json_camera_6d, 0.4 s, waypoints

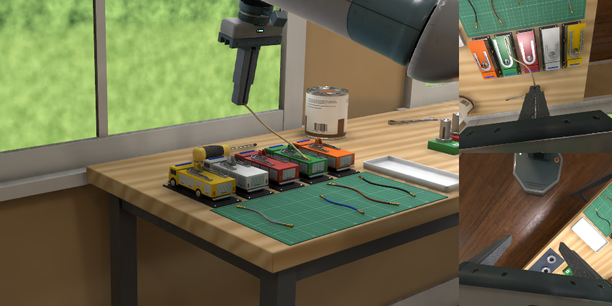R 692 -156 1456, -2 97 26, -95 -9 29, 128. L 22 -114 1580, -15 90 41, -78 15 -61, 4. Camera 1279, 2 -97 -26
{"right": {"position": [0.692, -0.156, 1.456], "rotation": [-0.301, 0.241, -0.923, -0.954, -0.094, 0.286], "gripper": 0.128}, "left": {"position": [0.022, -0.114, 1.580], "rotation": [0.610, 0.415, -0.675, -0.777, 0.147, -0.612], "gripper": 0.004}}

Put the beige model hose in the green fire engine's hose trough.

{"right": {"position": [0.692, -0.156, 1.456], "rotation": [-0.301, 0.242, -0.923, -0.954, -0.095, 0.286], "gripper": 0.128}, "left": {"position": [0.010, -0.090, 1.612], "rotation": [0.610, 0.418, -0.673, -0.777, 0.148, -0.612], "gripper": 0.000}}
